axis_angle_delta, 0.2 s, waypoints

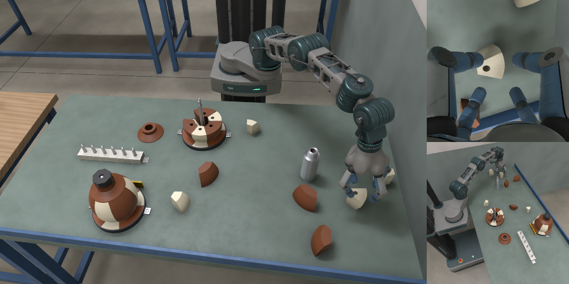R 655 443 939, 16 12 -98, 87 46 20, 63, tips 0 -41 157, 41 0 158, 0 41 157, -41 0 157. Base. Camera 1253 166 1785, -65 -17 -74, -16 98 -9

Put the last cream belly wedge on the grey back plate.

position: 0.1 -0.4 -4.0; rotation: 0.23 -0.07 0.97 1.9; gripper: 6.3; thumb: 0.0 0.0 0.0; index: 0.1 0.0 0.0; middle: 0.0 0.0 0.0; ring: 0.0 0.0 0.0
base: 0.0 0.0 0.0
